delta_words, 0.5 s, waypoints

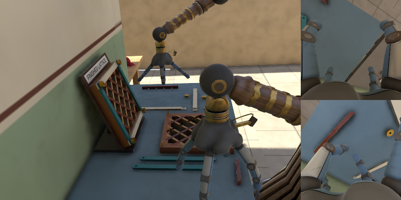R 23 629 1619, 1 100 -1, -8 0 -100, 21, tips 0 -20 179, 146 0 157, 0 20 179, -146 0 157. L 136 543 642, 0 100 0, 89 0 -46, 195, tips 0 110 179, 110 0 179, 0 -110 179, -110 0 179. Base. Camera 713, -4 42 91, 100 9 0

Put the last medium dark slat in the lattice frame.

R left 24 down 32 away 78 cw 4 open 1t500500500i501500500m500501500r500500500 L right 0 B500500500
